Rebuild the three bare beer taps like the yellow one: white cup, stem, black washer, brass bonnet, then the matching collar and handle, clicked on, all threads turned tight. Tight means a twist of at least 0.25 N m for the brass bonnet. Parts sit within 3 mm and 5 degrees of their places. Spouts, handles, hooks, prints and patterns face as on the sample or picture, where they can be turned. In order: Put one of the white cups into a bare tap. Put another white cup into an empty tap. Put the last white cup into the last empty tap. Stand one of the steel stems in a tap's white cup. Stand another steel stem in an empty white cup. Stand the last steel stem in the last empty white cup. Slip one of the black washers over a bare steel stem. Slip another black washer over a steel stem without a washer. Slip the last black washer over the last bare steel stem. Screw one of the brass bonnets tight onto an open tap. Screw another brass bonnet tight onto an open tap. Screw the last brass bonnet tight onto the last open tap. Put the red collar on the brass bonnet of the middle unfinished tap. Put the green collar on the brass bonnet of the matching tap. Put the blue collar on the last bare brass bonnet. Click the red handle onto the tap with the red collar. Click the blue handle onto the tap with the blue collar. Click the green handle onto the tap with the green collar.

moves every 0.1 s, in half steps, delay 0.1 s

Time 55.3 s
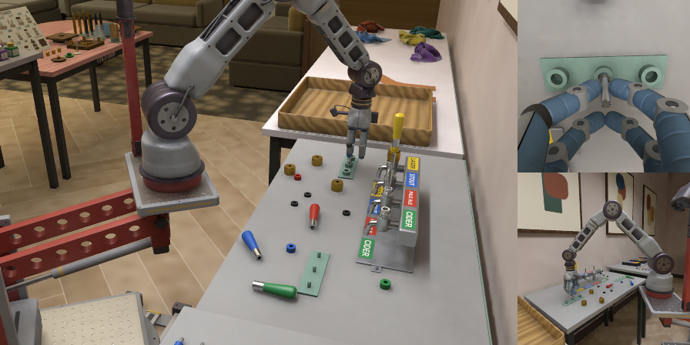C526 R577658610500600500529500596005t518492647i518513647m482508647r482494647e513530587

Rt500514494i500480491m500484492r500517491
Rr500516492
R500492500
R499480498
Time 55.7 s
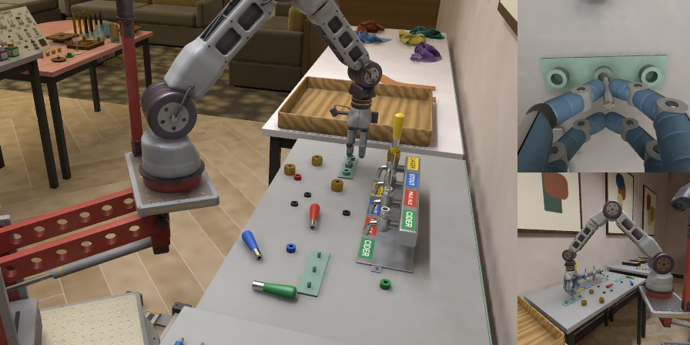C526 R577658610500600500529500596002t518494647i518512647m482507646r482496646e512530587

R496464485
R493452467
R489442437
R485440409
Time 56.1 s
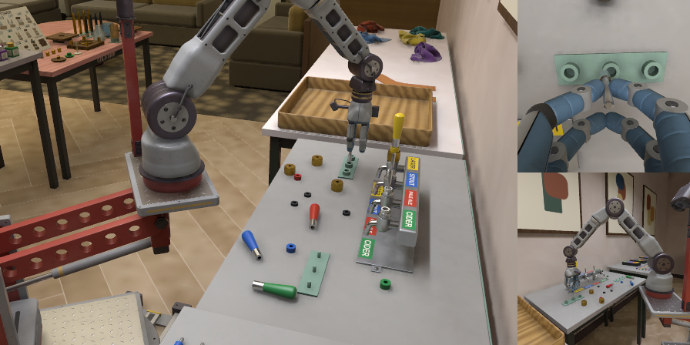C526 R576649605500600500529500596002t518494647i518512647m482507646r482496646e507524581

R483442391
R483448384
R482452381
R484456380
